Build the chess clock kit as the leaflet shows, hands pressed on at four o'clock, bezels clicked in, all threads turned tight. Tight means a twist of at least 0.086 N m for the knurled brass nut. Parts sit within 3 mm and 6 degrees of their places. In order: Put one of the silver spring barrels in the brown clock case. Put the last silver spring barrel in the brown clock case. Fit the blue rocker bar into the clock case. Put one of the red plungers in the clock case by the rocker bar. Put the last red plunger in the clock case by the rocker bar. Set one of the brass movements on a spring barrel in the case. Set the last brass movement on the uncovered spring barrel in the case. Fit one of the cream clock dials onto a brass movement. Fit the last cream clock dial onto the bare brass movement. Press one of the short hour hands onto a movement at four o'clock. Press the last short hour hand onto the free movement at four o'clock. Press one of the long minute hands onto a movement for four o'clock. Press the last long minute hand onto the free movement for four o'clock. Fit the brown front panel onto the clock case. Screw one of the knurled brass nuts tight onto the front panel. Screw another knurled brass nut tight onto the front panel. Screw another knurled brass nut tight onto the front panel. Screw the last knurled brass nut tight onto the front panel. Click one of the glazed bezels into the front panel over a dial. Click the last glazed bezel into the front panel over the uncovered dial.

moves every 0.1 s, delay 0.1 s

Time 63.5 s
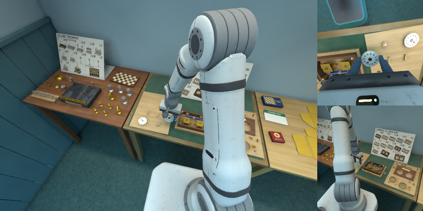C551 R527667365499600500400499509053e535528320

R551504504501459499500
R543508503500467499500
R530514502500480499500
R516513502500491499500
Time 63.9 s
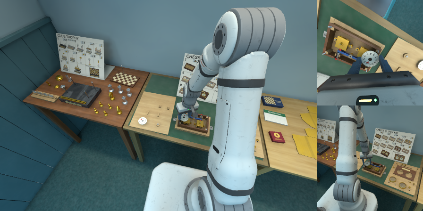C551 R544670366499600500406499465053e545530323

R506507501
R501501500500499500500
hold
hold
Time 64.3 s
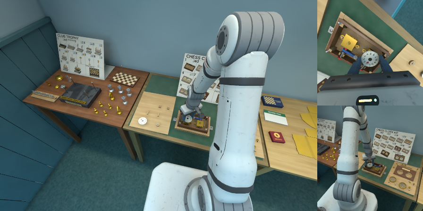C551 R546673367499600500408499460053e546531325

hold
R499502500500501500500
R499505500
R499507500500501501500
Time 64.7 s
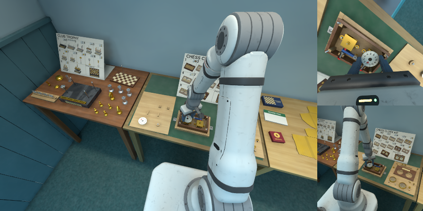C551 R546674367499600500408499461053e546531326

R500507500
R500507500500500500500
R500507500
hold
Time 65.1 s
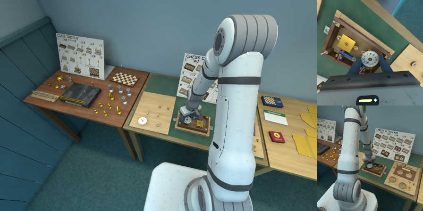C551 R546677367499600500408499461053e546533328

R500501500
hold
R500501500
R500501500500500500511
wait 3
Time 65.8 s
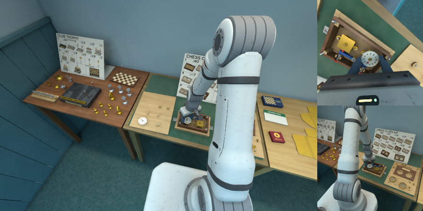C551 R546677367499600500408499461057e546534328

hold
hold
R500498500
R498488500
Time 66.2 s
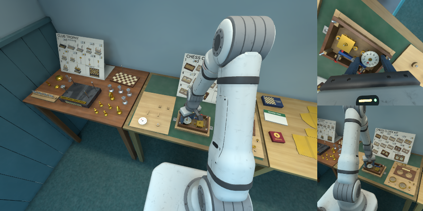C551 R546677366499600500408499461064e546533328

R494479500500501500500
R478477500500503500500
R461481501500506500500
R451489502500509500500
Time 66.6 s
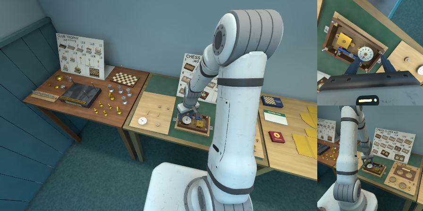C551 R534668367499600500406499467064e541528322

R448496501499510500500
R447500502499511500500
R447500502500511501500
R447500501500511501500
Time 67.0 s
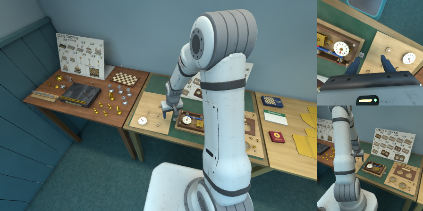C551 R515667368499600500402499481064e529530321

R448500501500511500500
R447500501500511500500
R447502501500511501500
R450507501500511501500
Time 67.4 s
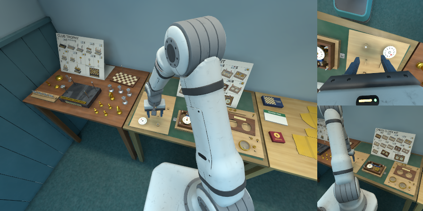C551 R489668369500600500400500500064e516533321

R455514502500511500500
R468521501500507500500
R483523500
R495515500
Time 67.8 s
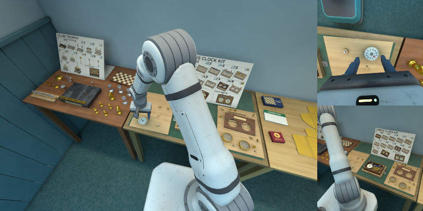C551 R477677369500600500400500508064e506541324

R499505501
hold
hold
R501507500
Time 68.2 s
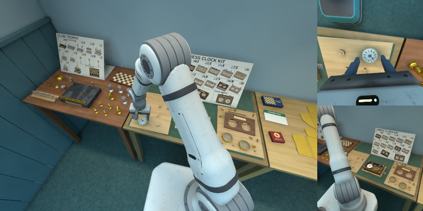C551 R477677370500600500400500508064e506542325

R501514500500500501500
R500515500
R500511500
R500506499
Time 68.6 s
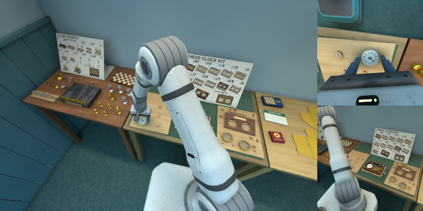C551 R477683369499600500400499508064e504545328

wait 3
R500499500500500500484
hold
hold
R500500500
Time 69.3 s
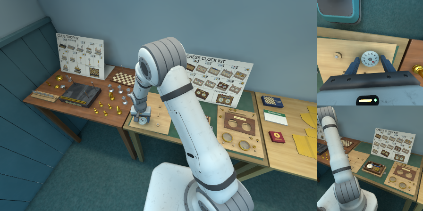C551 R477683369499600500400499508058e504545328

hold
hold
R500494500501500500494
R501483500
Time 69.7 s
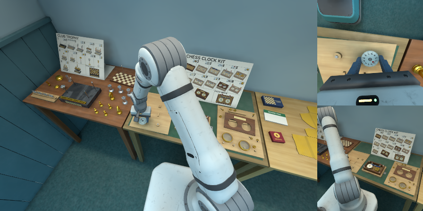C551 R477683369499600500400499508053e504545327

R508472499500501500500
R520466498499503500500
R533470497499507500500
R544482496500512500500
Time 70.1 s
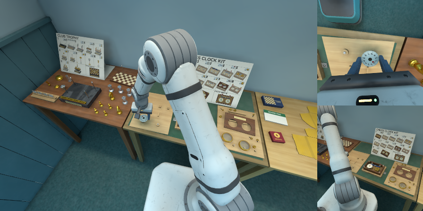C551 R485670369499600500401499513053e512535321

R549492496500515500500
R551498496500516499500
R552500496500516499500
R552500495499516500500
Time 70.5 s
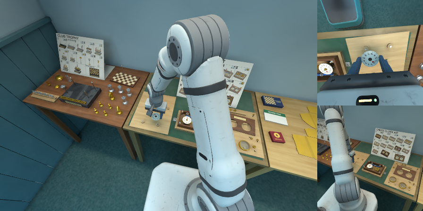C551 R504668367499600501406499533053e524530320

R552500495499516500500
R551500495500516499500
R551500495500516499500
R551499496500516500500
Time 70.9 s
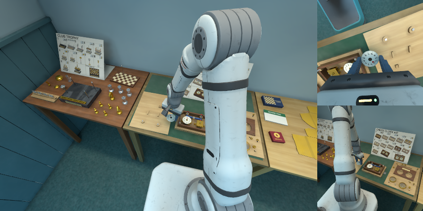C551 R526668365499600500416499555053e537527320

R552500496500516500500
R552500496500516499500
R551501495500516499500
R551503495500516500500
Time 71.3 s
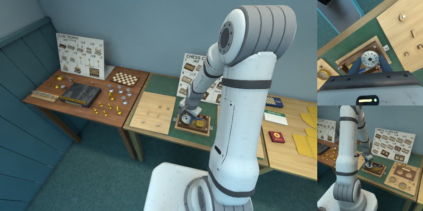C551 R551668362498600501434498575053e549527319

R543508496499513500500
R530513498499508499500
R516512499500503499500
R506506499
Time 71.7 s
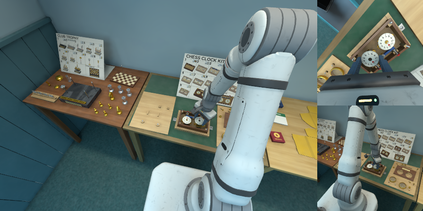C551 R565672361498600500445499583053e558529321

hold
hold
hold
R500502501
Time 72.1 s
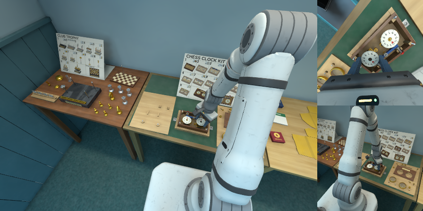C551 R566673361499600500445499583053e558530322

R499504501500501499500
R499506501
R500507500
R500508500
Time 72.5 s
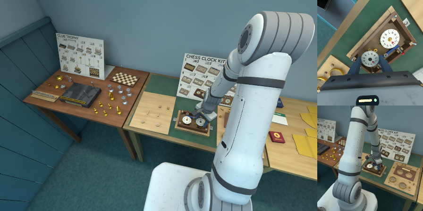C551 R565675361499600500445499584053e558531324

R500508500
hold
R500501500
hold
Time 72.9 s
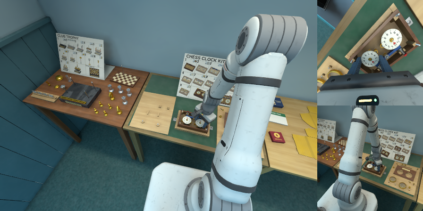C551 R565677361499600500445499584053e558532326

hold
R500501500500500500510
R500501500500500500506
hold
hold
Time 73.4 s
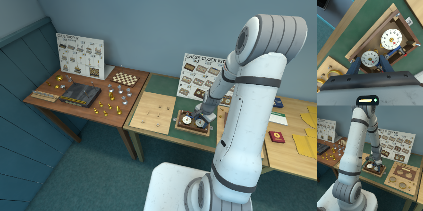C551 R565677361500600500445500584060e558533326

R501493499
R503482499
R514476495501498500500
R532478490500495500500
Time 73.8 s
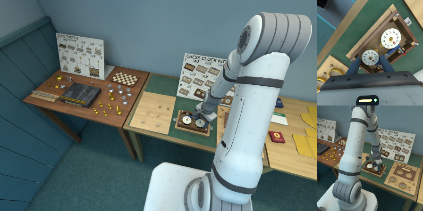C551 R568671360500600501444499583059e559528320

R546486487500493500500
R552494486500491500500
R553499484500489500500
R553500484500489499500
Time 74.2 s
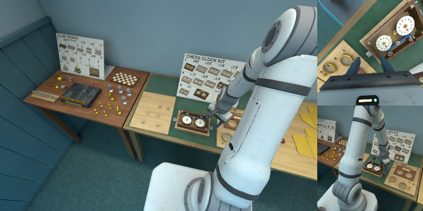C551 R586667355499600501436499577059e570527314

R553500484499489499500
R553500485499489499500
R553500485500490499500
R553500485500490499500
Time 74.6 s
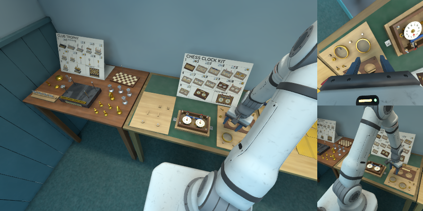C551 R611667347499600501423499564059e582529309

R553500484500489500500
R553500484499489500500
R552503484499490499500
R550510485500490499500
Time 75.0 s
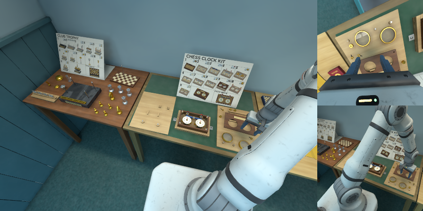C551 R631667341499600500415499552059e594533305

R541517489500492499500
R525523493500495500500
R510521497
R503510499
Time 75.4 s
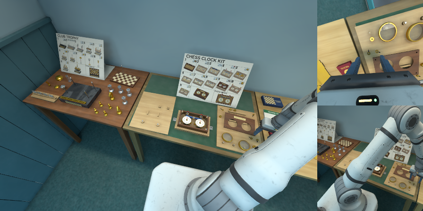C551 R646676336498600500410498543059e605541305

R501502500
hold
hold
R500500500500500499464
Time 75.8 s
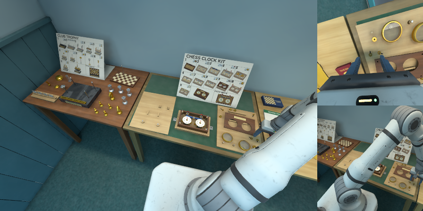C551 R646677337499600500410499543059e605541306

hold
hold
hold
hold
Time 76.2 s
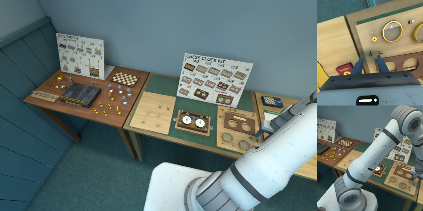C551 R647677337500600500410500543027e605541306

hold
hold
hold
R499503500
R499509500500499500500
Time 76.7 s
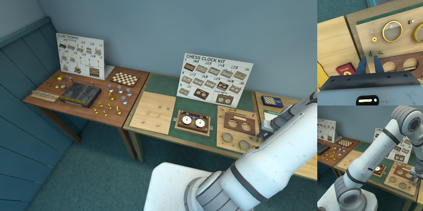C551 R646678337500600500410500543023e605541306

R499514500
R500515501
R500513500
R499510500
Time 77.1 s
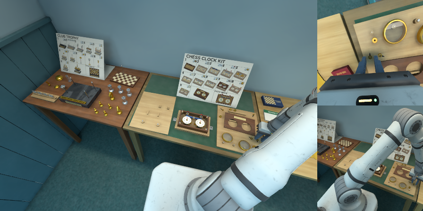C551 R646684337500600500409500542023e608545308

R500506500
hold
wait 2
R500499500500500500477
hold
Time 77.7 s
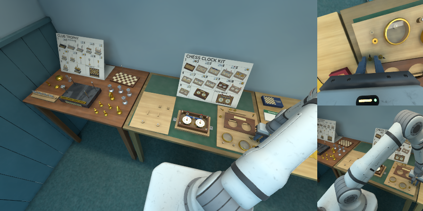C551 R646685337500600500409500542023e608546308

hold
hold
hold
hold
